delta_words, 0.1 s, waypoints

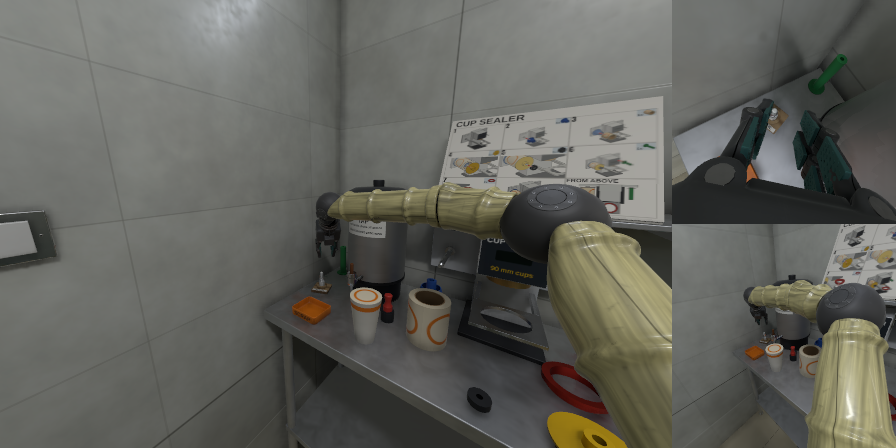R -38 279 809, -9 79 60, 99 -1 15, 39. Base. Camera 477, 0 22 98, 100 0 0

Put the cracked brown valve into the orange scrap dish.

R right 50 up 42 near 65 cw 2 B501500500
